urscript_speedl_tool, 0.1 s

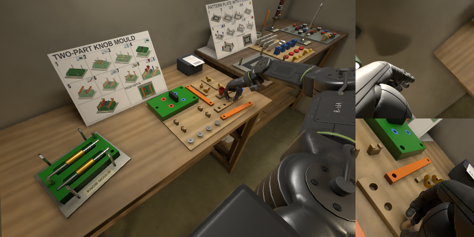R 251 496 618, 0 100 0, -80 0 60, 18, tips 13 22 104, 20 54 105, 5 52 106, -9 33 56, -18 32 50. L -532 193 40, 0 100 0, 62 0 -78, 81, tips 13 10 103, 18 -89 104, 3 -90 105, -11 -90 102, -24 -88 86. Base. Head -38 46. Camera 538, 0 72 70, 100 0 0

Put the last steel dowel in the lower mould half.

speedl(in_tool([0.000, 0.000, 0.000, 0.00, 0.00, 0.00]), a=5) # right
rq_move(225) # right
set_thumb([0.000, 0.000, 0.000]) # right
set_index([0.000, -0.014, 0.000]) # right
set_middle([0.000, -0.017, 0.000]) # right
set_ring([0.000, 0.000, 0.000]) # right
set_little([0.000, 0.000, 0.000]) # right
speedl(in_tool([0.000, 0.000, 0.000, 0.00, 0.00, 0.00]), a=5) # left
rq_move(0) # left
set_thumb([0.000, 0.000, 0.000]) # left
set_index([0.000, 0.000, 0.000]) # left
set_middle([0.000, 0.000, 0.000]) # left
set_ring([0.000, 0.000, 0.000]) # left
set_little([0.000, 0.000, 0.000]) # left
set_base([0.000, 0.000, 0.00])
set_head([0.00, 0.00])
